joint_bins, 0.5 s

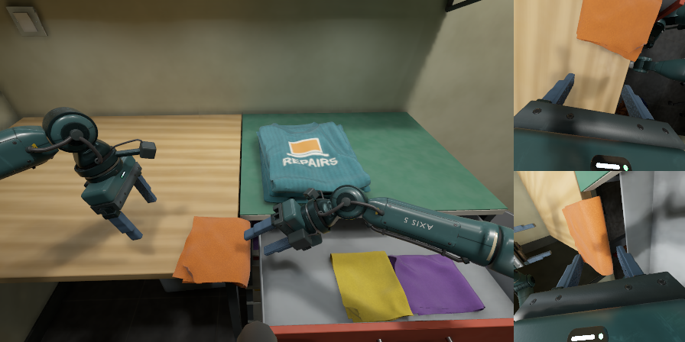R joints 56 40 -78 98 -76 43 36, 434 -6 826, -1 80 -60, 0 -60 -80, 62. L joints 74 58 -76 104 -88 82 -45, 454 235 895, 0 -25 -97, -100 -2 0, 87. Torso joints 359. Base. Head 0 40. Camera 114 0 1297, 77 0 -64, 0 -100 0

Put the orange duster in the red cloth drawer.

117 112 128 111 130 119 114 143 128 128 128 128 128 128 128 201 128 128 128 128 128 128
